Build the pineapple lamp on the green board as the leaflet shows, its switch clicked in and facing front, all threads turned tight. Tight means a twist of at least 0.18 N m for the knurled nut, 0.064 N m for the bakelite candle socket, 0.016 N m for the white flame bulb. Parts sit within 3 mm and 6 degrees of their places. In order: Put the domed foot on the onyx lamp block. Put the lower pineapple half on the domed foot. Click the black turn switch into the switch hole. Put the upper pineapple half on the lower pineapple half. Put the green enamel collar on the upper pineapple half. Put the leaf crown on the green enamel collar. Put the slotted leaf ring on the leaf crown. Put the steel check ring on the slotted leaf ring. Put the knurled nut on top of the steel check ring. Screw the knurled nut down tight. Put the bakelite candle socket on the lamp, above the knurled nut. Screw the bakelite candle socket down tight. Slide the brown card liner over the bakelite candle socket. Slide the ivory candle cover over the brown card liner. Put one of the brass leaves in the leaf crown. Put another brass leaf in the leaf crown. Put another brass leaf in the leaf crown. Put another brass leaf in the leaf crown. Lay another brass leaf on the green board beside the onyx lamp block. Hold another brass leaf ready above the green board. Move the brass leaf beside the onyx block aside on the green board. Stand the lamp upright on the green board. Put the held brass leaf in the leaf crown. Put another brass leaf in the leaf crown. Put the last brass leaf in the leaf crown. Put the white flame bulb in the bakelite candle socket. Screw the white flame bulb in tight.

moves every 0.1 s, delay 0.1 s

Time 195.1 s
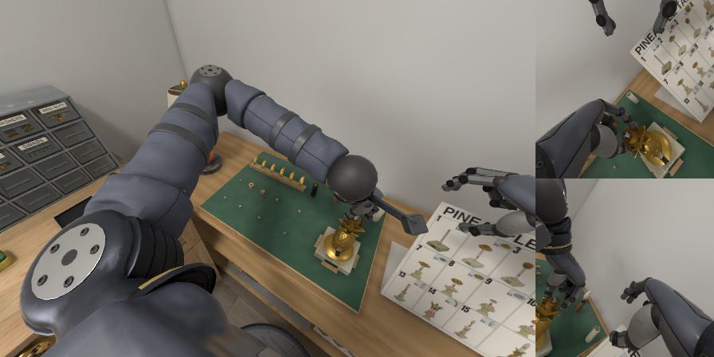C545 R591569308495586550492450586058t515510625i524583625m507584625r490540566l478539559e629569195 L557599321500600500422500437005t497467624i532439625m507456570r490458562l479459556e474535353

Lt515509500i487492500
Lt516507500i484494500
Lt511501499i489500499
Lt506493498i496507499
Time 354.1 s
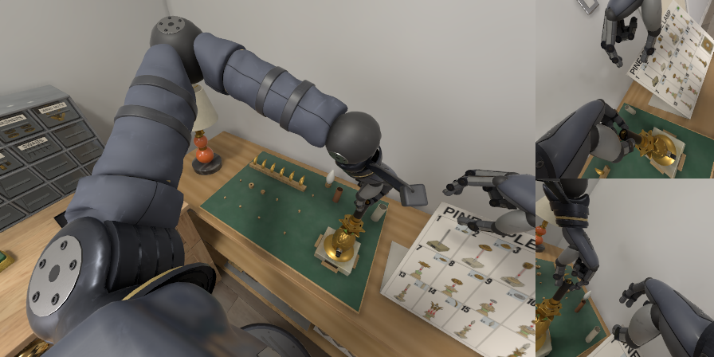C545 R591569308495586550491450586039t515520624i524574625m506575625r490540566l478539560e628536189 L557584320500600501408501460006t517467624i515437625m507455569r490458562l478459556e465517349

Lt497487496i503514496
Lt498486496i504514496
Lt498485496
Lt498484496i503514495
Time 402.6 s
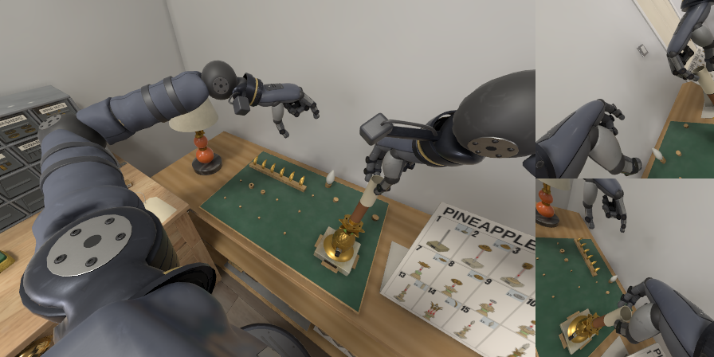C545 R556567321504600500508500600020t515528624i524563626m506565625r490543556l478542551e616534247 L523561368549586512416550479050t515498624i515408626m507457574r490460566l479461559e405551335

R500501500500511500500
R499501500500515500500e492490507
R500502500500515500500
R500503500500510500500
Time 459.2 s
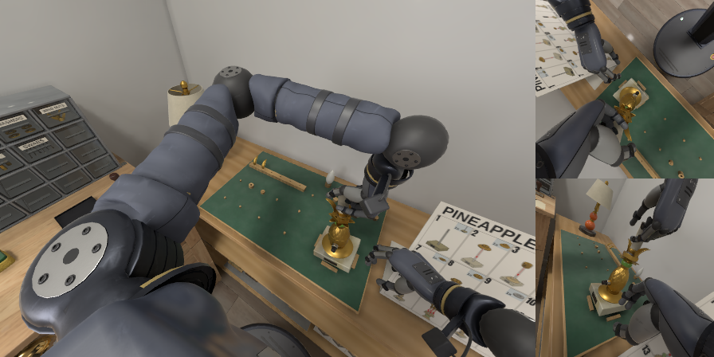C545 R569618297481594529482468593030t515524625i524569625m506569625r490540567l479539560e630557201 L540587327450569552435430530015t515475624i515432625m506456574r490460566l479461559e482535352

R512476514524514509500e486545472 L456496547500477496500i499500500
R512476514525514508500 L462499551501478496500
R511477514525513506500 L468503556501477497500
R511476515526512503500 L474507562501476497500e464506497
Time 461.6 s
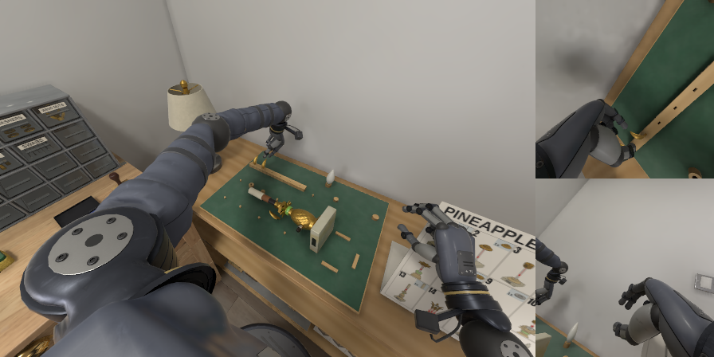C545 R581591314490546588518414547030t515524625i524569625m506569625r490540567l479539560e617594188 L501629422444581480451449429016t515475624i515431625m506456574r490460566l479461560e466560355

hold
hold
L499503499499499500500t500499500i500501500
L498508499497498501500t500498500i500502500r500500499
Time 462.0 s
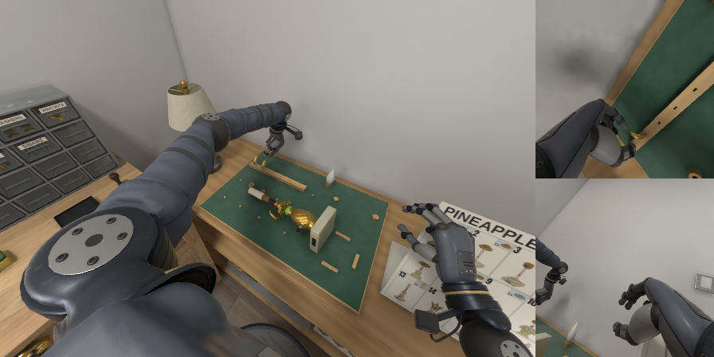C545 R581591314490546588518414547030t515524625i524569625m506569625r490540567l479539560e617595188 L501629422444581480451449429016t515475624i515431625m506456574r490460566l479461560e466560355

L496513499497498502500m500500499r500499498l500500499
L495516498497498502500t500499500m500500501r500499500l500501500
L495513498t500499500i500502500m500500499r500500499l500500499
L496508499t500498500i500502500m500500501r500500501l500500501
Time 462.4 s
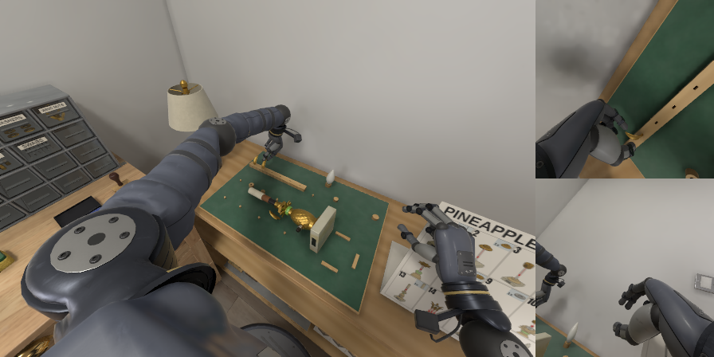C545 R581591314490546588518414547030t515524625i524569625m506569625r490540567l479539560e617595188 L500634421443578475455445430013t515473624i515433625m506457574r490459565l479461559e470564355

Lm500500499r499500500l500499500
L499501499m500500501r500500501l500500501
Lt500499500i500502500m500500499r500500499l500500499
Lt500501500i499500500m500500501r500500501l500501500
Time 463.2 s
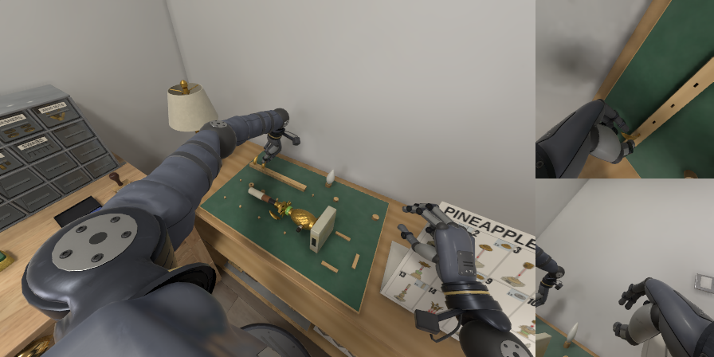C545 R581591314490546588518414547030t515524625i524569625m506569625r490540567l479539560e617595188 L499636420443578474455444430005t515468624i515439626m507457574r490460566l478461560e470565355

L500500500t500496500i501505500
Lt500496500i500505500
Lt500496500i500505500
Lt500496500i501505500
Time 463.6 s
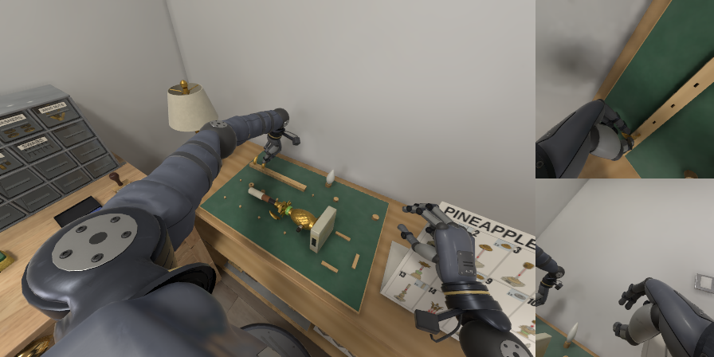C545 R581591314490546588518414547030t515524625i524569625m506569625r490540567l479539560e617595188 L499636421443578474455444430000t515464624i516444626m507457574r490460566l479461560e470565355

Lt500499499i500502499m500500499r500500499
Li500501499m500500498r500500498l500499499
Li500500499l500499498
Lt500495500i500502500m500500498r500500498
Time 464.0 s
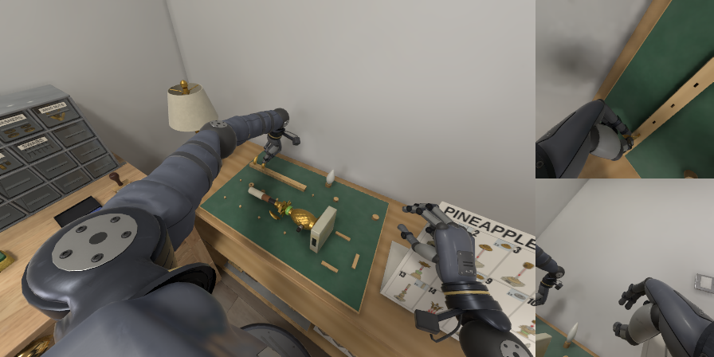C545 R581591314490546588518414547030t515524625i524569625m506569625r490540567l479539560e617595188 L499636421443578474455444430000t515464624i517449625m507457573r490460566l479461559e470565355

Li500501500
hold
Lt501496499
L500500500
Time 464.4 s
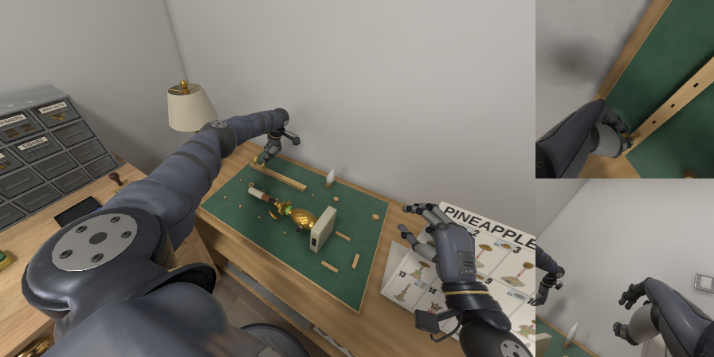C545 R581591314490546588518414547030t515524625i524569625m506569625r490540567l479539560e617595188 L499636421443578474455444430000t514463625i516448626m507457572r490460564l479460558e470565355

L500496501
L500489501
L502480496e490485503
L504474488500502500500
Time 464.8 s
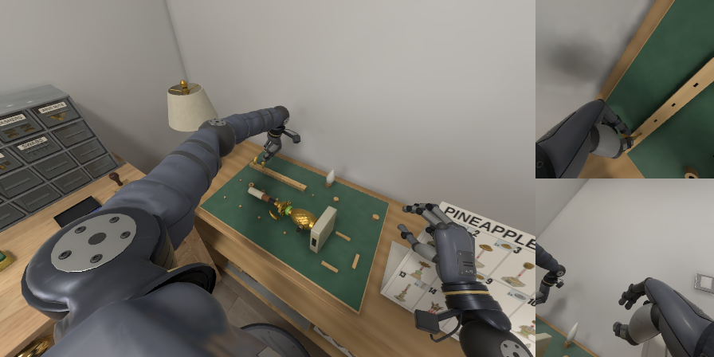C545 R581591314490546588518414547030t515524625i524569625m506569625r490540567l479539560e617595188 L499633420443578474455444430000t514463625i516447626m507457572r490460564l479460558e469564355

L505473475500507500500
L507476463500512500500
L507478456499518501500
L508480450499525501500
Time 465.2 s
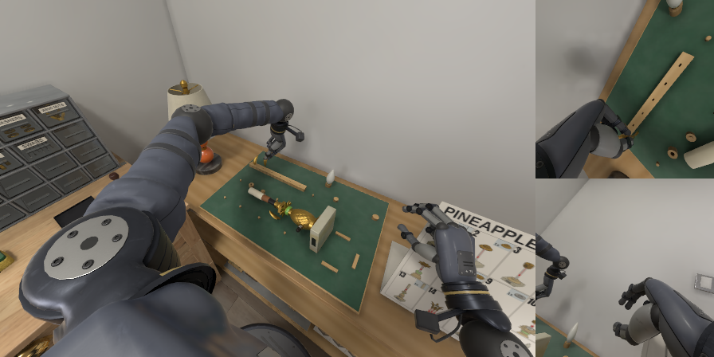C545 R581591314490546588518414547030t515524625i524569625m506569625r490540567l479539560e617595188 L502622409440578483446445437000t515463625i516447626m507457572r490460564l479460558e456556356

L508482447499531501500
L507483448498533501500e474488494
Re501498501 L507483450498533501500
L508484451499533502500
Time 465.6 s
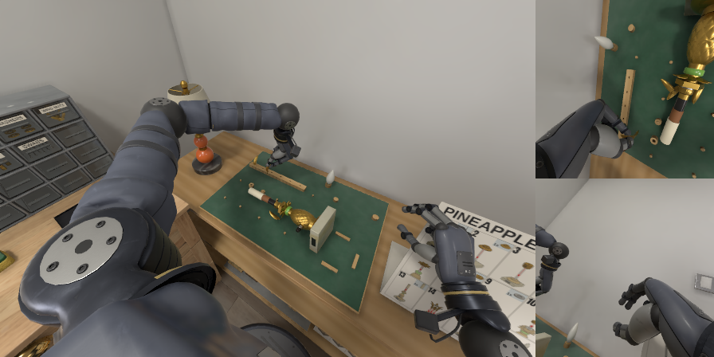C545 R581591314490546588518414547030t515524625i524569625m506569625r490540567l479539560e617595188 L505615388438577511424443467000t515463625i516447626m507457571r490460564l479460558e442551354

L509485451499534502500
L510483452499534501500
L511483453499533501500
L513483454500533502500e504490500
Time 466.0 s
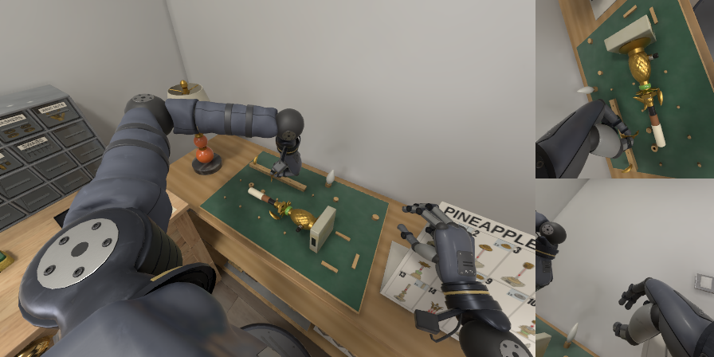C545 R581591314490546588518414547030t515524625i524569625m506569625r490540567l479539560e617594188 L509607368449576540419442508000t515463625i516447626m507457571r490460564l479460558e436548352

L516484455500534502500
L518484456500534502500
L519483458500533501500
L521483459500533501500
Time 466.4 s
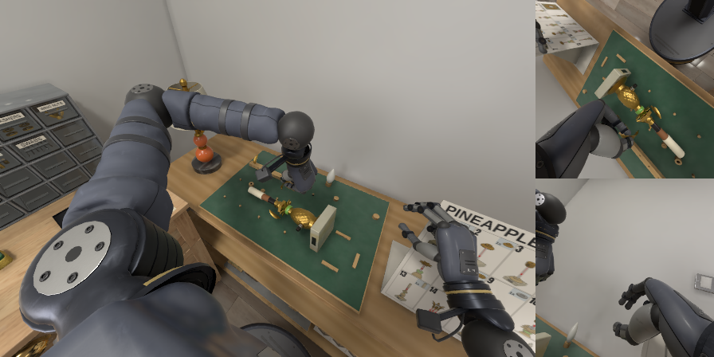C545 R581590314490546588518414547030t515524625i524569625m506569625r490540567l479539560e618593188 L516599349473574561434439545000t515463625i516447626m507457571r490460564l479460558e439543353

L522483461500533501500
L524484462500534501500
L526484463500534501500
L527484464501533500500e532487502
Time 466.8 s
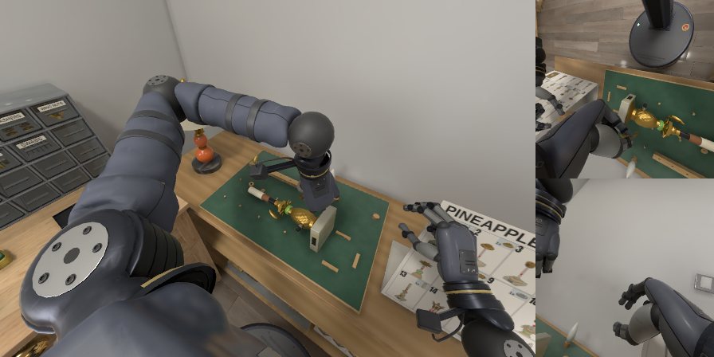C545 R581590314490546588518414547030t515524625i524569625m506569625r490540567l479539560e618593188 L527592332505574567465438571000t515463625i516447626m507457571r490460564l479460558e449540354

L528483464501531500500
L530482461501529500500
L531485461500524500500
L530488466500516500500
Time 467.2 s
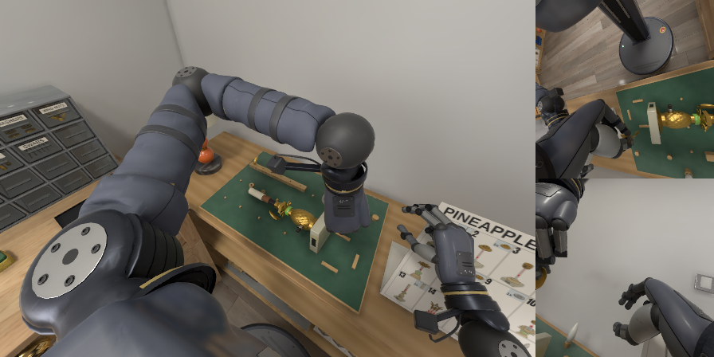C545 R581591314490546588518414547030t515524625i524569625m506569625r490540567l479539560e617594188 L541586315534573559500437578000t515463625i516447626m507457571r490460564l479460558e465536355

L524496476500509500500
L516507488500504500500e521499495
L509513497
L504512502
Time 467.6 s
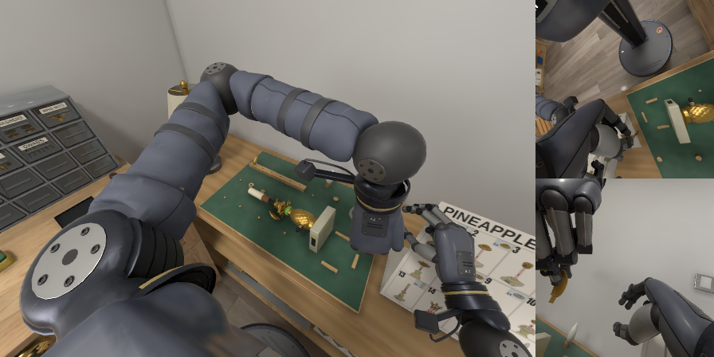C545 R581591314490546588518414547030t515524625i524569625m506569625r490540567l479539560e617594188 L551586307541573555509437577000t515463625i516447626m507457571r490460564l479460558e479534352

L501509504
hold
hold
hold
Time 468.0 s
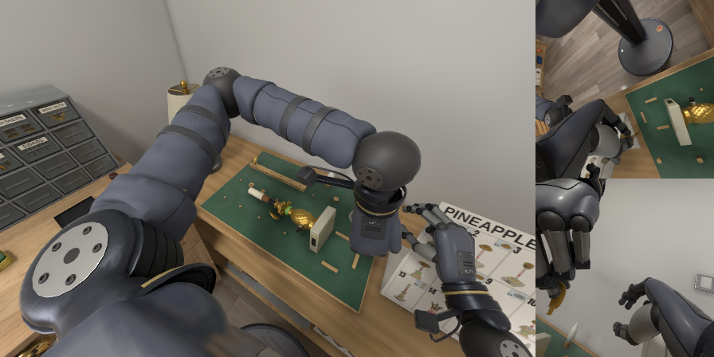C545 R581591314490546588518414547030t515524625i524569625m506569625r490540567l479539560e617594188 L551589308541573555509437577000t515463625i516447626m507457571r490460564l479460558e480536352

hold
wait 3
L501502502501502500500
L502505504501504501500
L503506505501504501500
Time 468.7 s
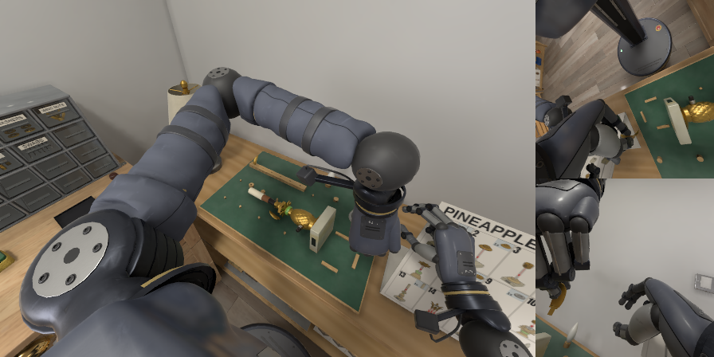C545 R581591314490546588518414547030t515524625i524569625m506569625r490540567l479539560e617594188 L552589308542572555511436576000t515463625i516447626m507457571r490460564l479460558e480536352

L503507506502504501500
L503507505502504501500
L503506504502504501500
L502504504501504500500
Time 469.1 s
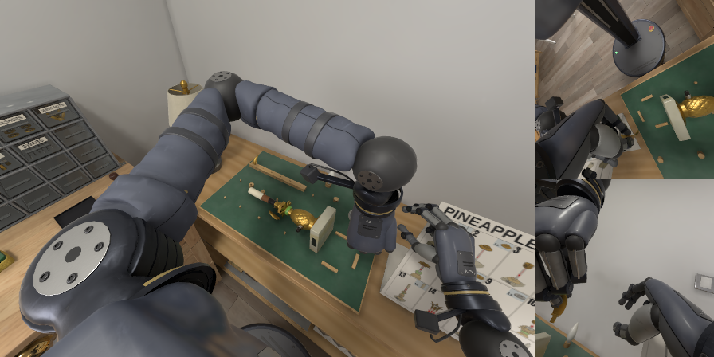C545 R581591314490546588518414547030t515524625i524569625m506569625r490540567l479539560e617594188 L553592310544572554516435574000t515463625i516447626m507457571r490460564l479460558e480538353

L501503503501502500500
hold
hold
hold
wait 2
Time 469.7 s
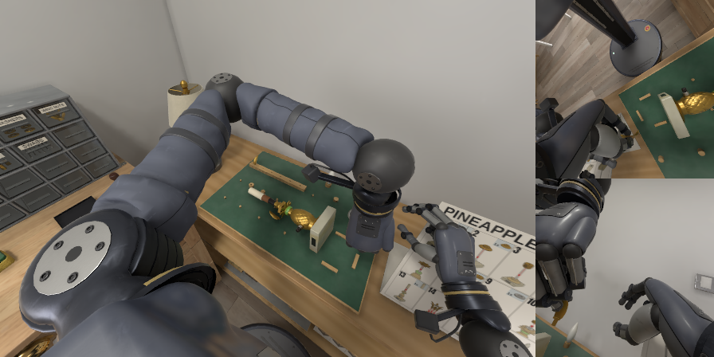C545 R581591314490546588518414547030t515524625i524569625m506569625r490540567l479539560e617594188 L554593311545571553518434573000t515463625i516447626m507457571r490460564l479460558e480538353

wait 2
L500501500499500499500
L500502501499499499500
L500503501
L500503500
L500503499
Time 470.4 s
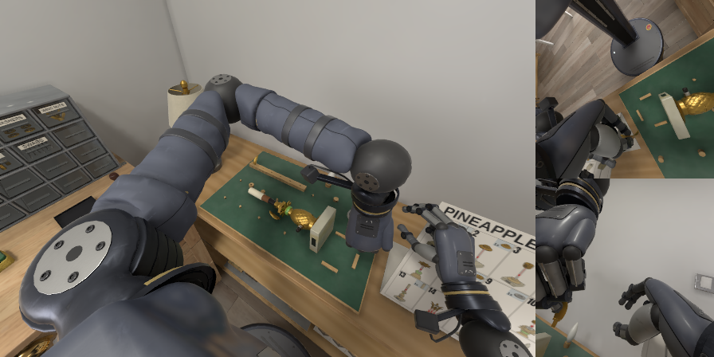C545 R581591314490546588518414547030t515524625i524569625m506569625r490540567l479539560e617594188 L554594312546571553517434573000t515463625i516447626m507457571r490460564l479460558e480539353

L499503499
L499503500
L500502500
hold
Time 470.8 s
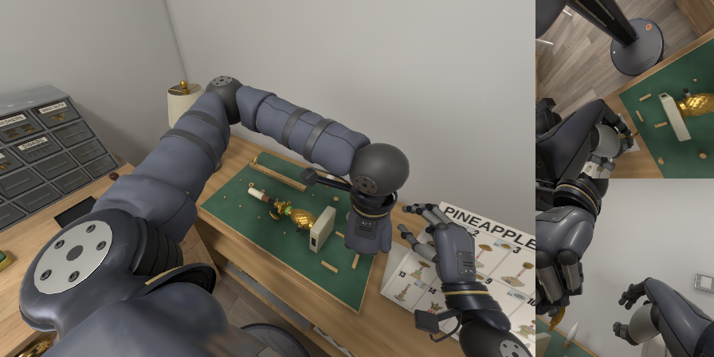C545 R581591314490546588518414547030t515524625i524569625m506569625r490540567l479539560e617594188 L554595312545571553517434573000t515463625i516447626m507457571r490460564l479460558e480540353

hold
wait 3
L500501500
L500503500
L500504500
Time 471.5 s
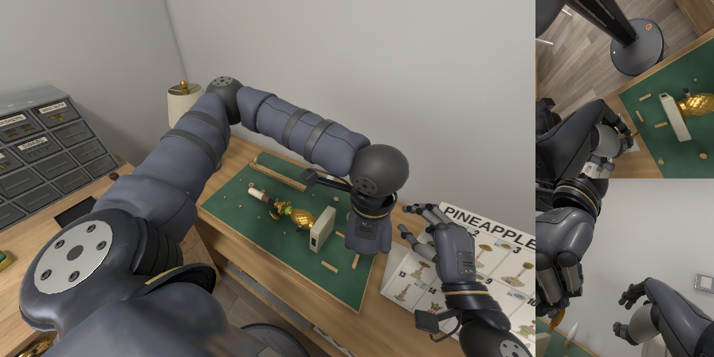C545 R581591314490546588518414547030t515524625i524569625m506569625r490540567l479539560e617594188 L554596311545571553517434573000t515463625i516447626m507457571r490460564l479460558e480540353

L500503500
L499502500
hold
L500500500
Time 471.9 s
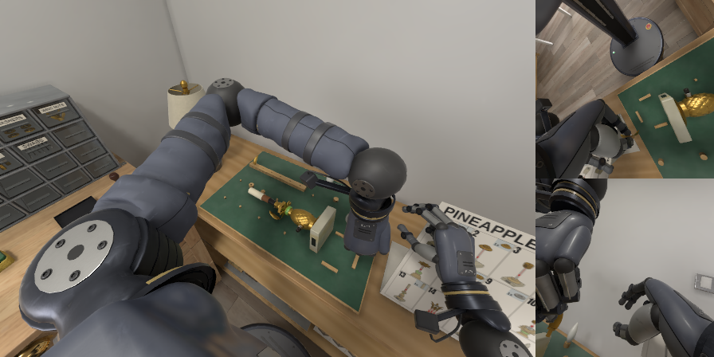C545 R581591314490546588518414547030t515524625i524569625m506569625r490540567l479539560e617594188 L554597312545571553517434573000t515463625i516447626m507457571r490460564l479460558e480541353

hold
Lt501497499i500502499
L500501499t500499500i500501500
L499502498t500501500i500499500
L499502497t500502500i500498500
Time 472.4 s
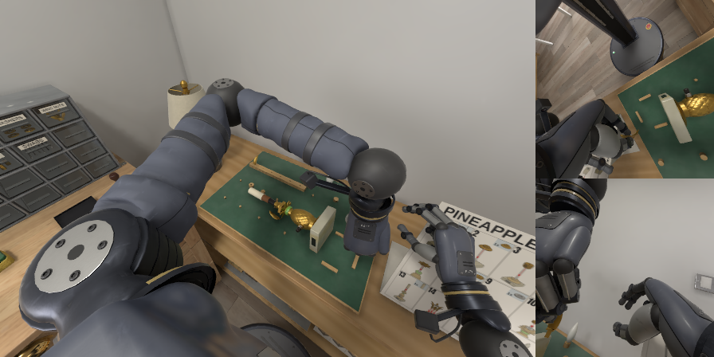C545 R581591314490546588518414547030t515524625i524569625m506569625r490540567l479539560e617594188 L554597311545571553517434573000t515463625i516447626m507457571r490460564l479460558e480541353

R500500499500501500500 L499501496t500504500i500497500
R499503495500503500500 L496498493t500505500i499496500
R497505490500507500500 L492493490t500511500i498487500m500500501r500500501l500500501
R495506486501515500500 L487489488i499487500m500500502r500500502
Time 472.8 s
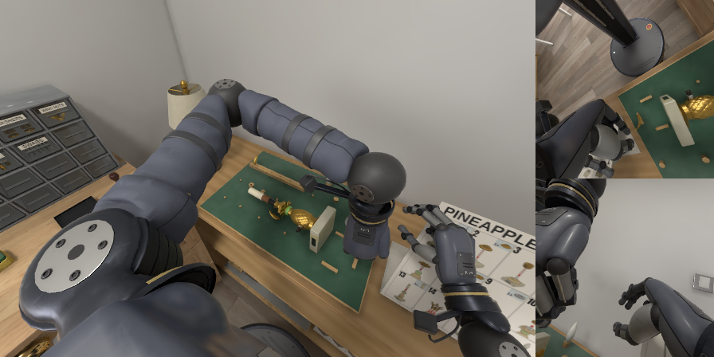C545 R581591313492546589519414547030t515524625i524569625m506569625r490540567l479539560e617595187 L553598309545572553517434574002t514467625i516444626m507457571r490460564l479460558e481541353

R494507484501523500500e483525506 L483488492500498500500t500505499i499491499
R493508482500529500500e474536514 L479489511499495500500l500500501
R493509482499532500500e463545520 L476491532499491500500t501499500m500500501
R492510483499532500500e454548523 L475494547499482500500
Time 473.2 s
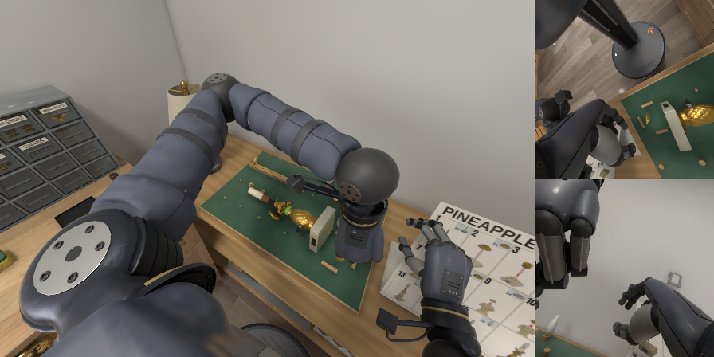C545 R580594306519545587533413537030t515524625i524569625m506569625r490540567l479539560e609605190 L546593309544572554515435574015t514475624i515432625m507457573r490460566l479460559e476538354

R493509484500530500500e451542524 L477495553498474500500
R495508486500526500500e457532521 L481496551498469500500
R496507488500521500500 L484497548498467500500
R498505489500513500500 L485498546498466500500
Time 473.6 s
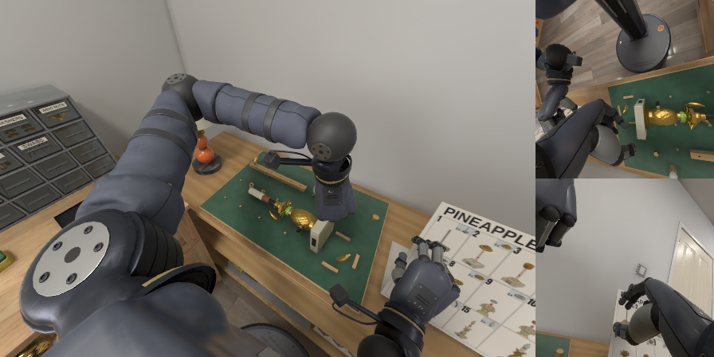C545 R579598298553545571546414521030t515524625i524569625m506569625r490540567l479539560e591622198 L536591330523573564488437577015t515474625i515432625m507457574r490460566l478460559e457539355

R498504491500507500500 L484499546499466499500e480499497
R499503495 L484501546499466499500
L484502547499466499500
R500500500 L484505548499467498500
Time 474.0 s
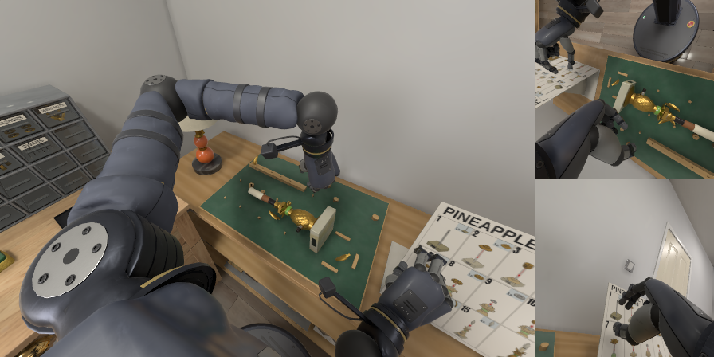C545 R578600294562545564548414514030t515524625i524569625m506569625r490540567l479539560e585625200 L527590350490575565450439562015t515474625i515432625m507457574r490460566l478460559e447540354

L484508548500467498500
L484510547500466498500
L484512546500466498500e498504500
L484514547500467498500e499503500
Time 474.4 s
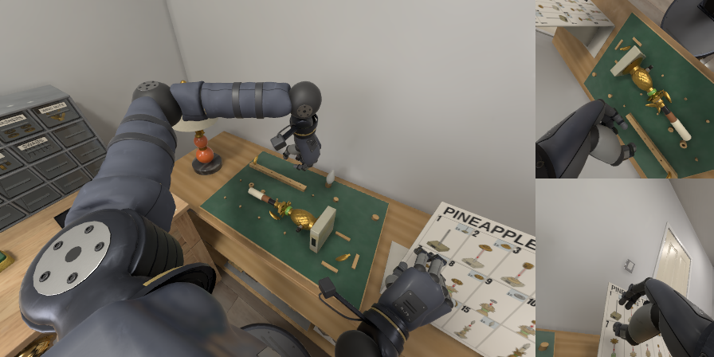C545 R578600294562545564548414515030t515524625i524569625m506569625r490540567l479539560e585625199 L519594371461577551424442530015t515474625i515432625m507457574r490460566l478460559e443543354

L484517547501467498500
L484519546501467498500
L484520545501467498500
L484520545501467498500
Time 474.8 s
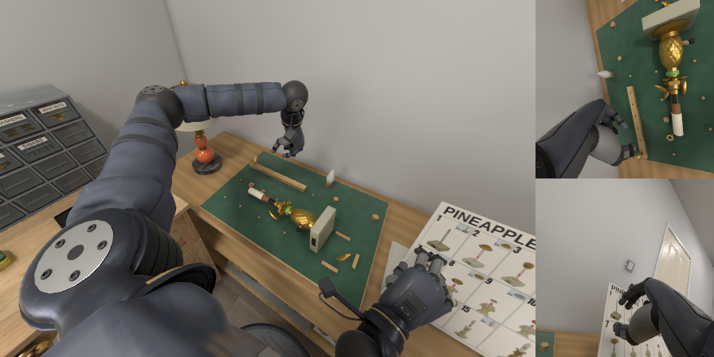C545 R578600294562545564548414515030t515524625i524569625m506569625r490540567l479539560e584625200 L512600388445578529418444494015t515474625i515432625m507457574r490460566l478460559e443545354

L484520546502467498500
L482522548502467498500e520508503
L481524549502469498500e527509504
L482524545502476499500
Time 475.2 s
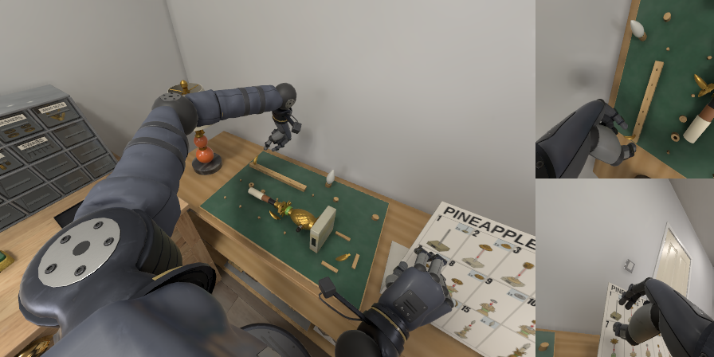C545 R578600294562545564548414514030t515524625i524569625m506569625r490540567l479539560e584625200 L503610409440580496433446449015t515474625i515432625m507457574r490460566l478460559e450549356

L483525539502483500500
L484526531502489500500
L485527520502494500500
L488524511
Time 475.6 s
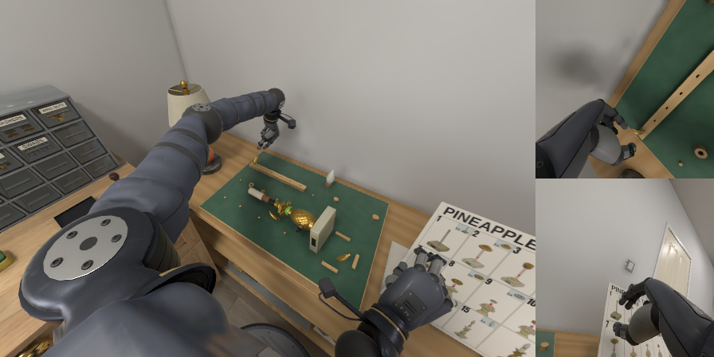C545 R578600294562545564548414515030t515524625i524569625m506569625r490540567l479539560e584625199 L494621426444580479450448431015t515474625i515432625m507457574r490460566l478460559e464556356

L493518503
L497510500
L499504499
L500500499500500500500
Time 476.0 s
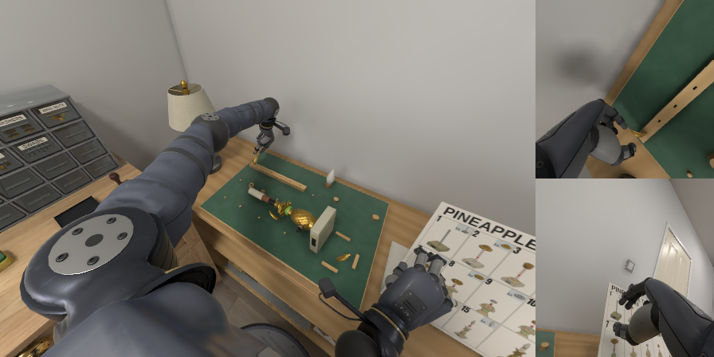C545 R578600294562545564548414515030t515524625i524569625m506569625r490540567l479539560e585625199 L491629428444581480452449429015t515474625i515432625m507457574r490460566l478460559e466561355

hold
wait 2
L501500500
Le500506499
Le499510499
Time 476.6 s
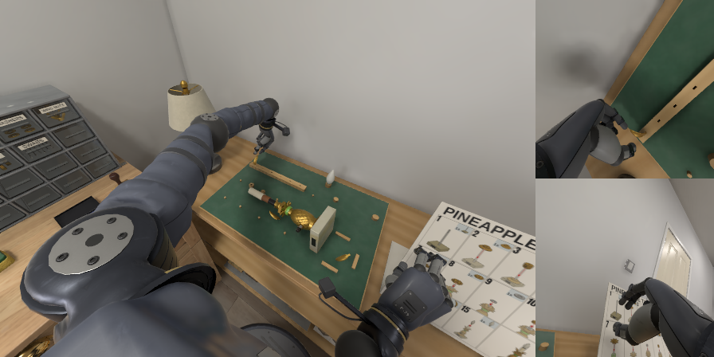C545 R578600294562545564548414515030t515524625i524569625m506569625r490540567l479539560e585625199 L491629428444581480452449429015t515474625i515432625m507457574r490460566l478460559e466561355

Le498510498
Le500511498
Le501511498
Le502511498
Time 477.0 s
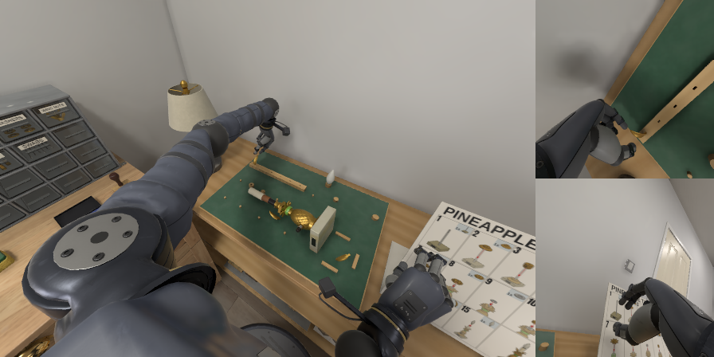C545 R578600294562545564548414514030t515524625i524569625m506569625r490540567l479539560e585625199 L491629428445581480451449429015t515474625i515432625m507457574r490460566l478460559e465565355

Le502511498
L500500500e502510497
Le503510497
Le504510496
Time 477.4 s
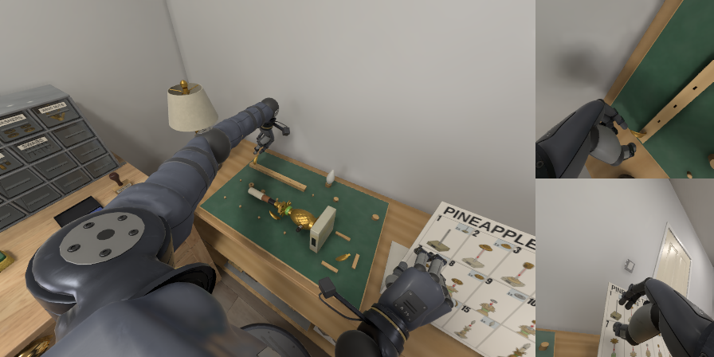C545 R578600294562545564548414515030t515524625i524569625m506569625r490540567l479539560e584625199 L491629428445581479451449429015t515474625i515432625m507457574r490460566l478460559e466570354

Le505510497
Le506509497
Le506509496
Le507508497
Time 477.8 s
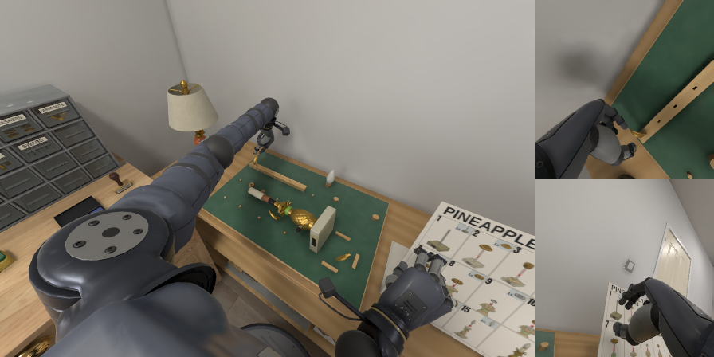C545 R578600294562545564548414515030t515524625i524569625m506569625r490540567l479539560e585625200 L491629428445581479451449429015t515474625i515432625m507457574r490460566l478460559e468574353

Le507507497
Le508508496
L500500500t500497500i500503501
L500504500498500501500t500497499i501501500m500500499e513497499
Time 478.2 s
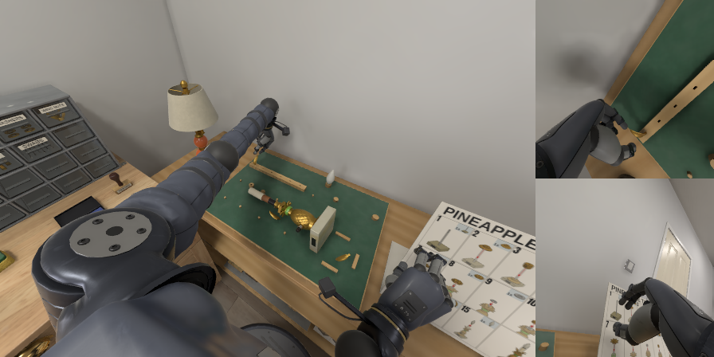C545 R578600294562545564548414515030t515524625i524569625m506569625r490540567l479539560e585625199 L491629428445581479451449429015t515474625i515432625m507457574r490460566l478460559e471577351

L500508501497499503500t500497500i500503500m499500500
L500514499496499504500
L497515498497499504500m500500501
L496512497
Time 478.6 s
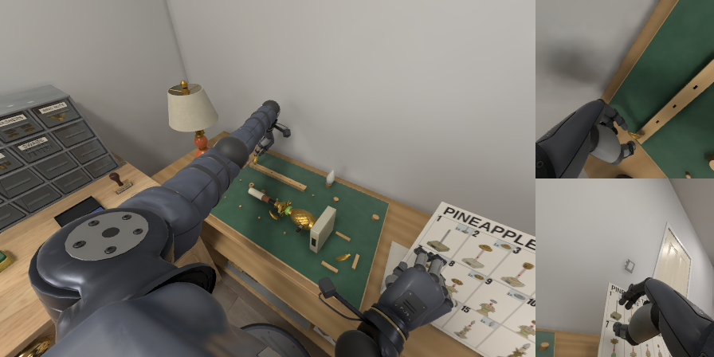C545 R578600294562545564548414515030t515524625i524569625m506569625r490540567l479539560e584625199 L490633428442578475454444431010t515471624i515434625m506457574r490460566l478460559e479572351

L496508498
L496505499500500500500
hold
L501499500
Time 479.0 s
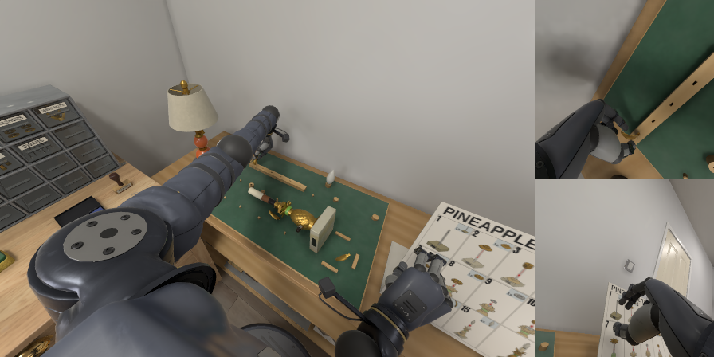C545 R578600294562545564548413515030t515524625i524569625m506569625r490540567l479539560e585625199 L489637427441576474455442432010t515471625i515435625m507457574r490460566l478460559e480572351

hold
hold
hold
Lt500499500i500501500
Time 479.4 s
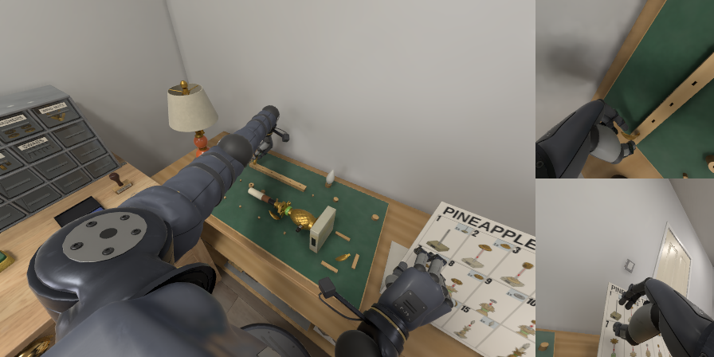C545 R578600294562545564548414514030t515524625i524569625m506569625r490540567l479539560e584625200 L489637427441576474455442432010t515471625i515435625m507457574r490460566l478460559e480572351

Lt500494500i501505500
hold
L500500500t500494500i501505500
Lt499495500i500505500
